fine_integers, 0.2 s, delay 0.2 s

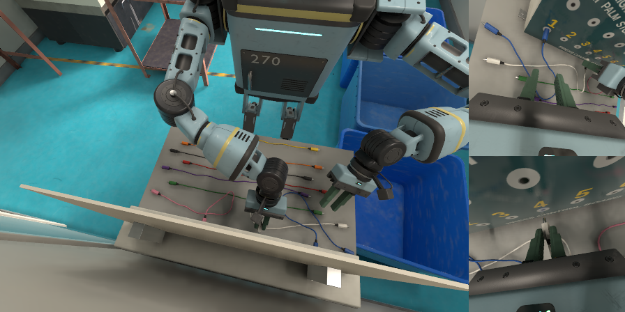R 570 22 73, 46 -1 -89, -2 -100 0, 13. L 483 206 138, 56 -31 -77, 0 -93 38, 30. Base. Camera 675 -15 765, -42 -12 -90, -21 98 -3
56961,2211,7270,30431,-257,7502,1264,48330,20638,13826,26461,1616,8182,2959,0,0,0

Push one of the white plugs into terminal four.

58161,1946,7258,30446,62,7652,7,48315,20610,13838,26467,1627,8182,2959,-3,5,1
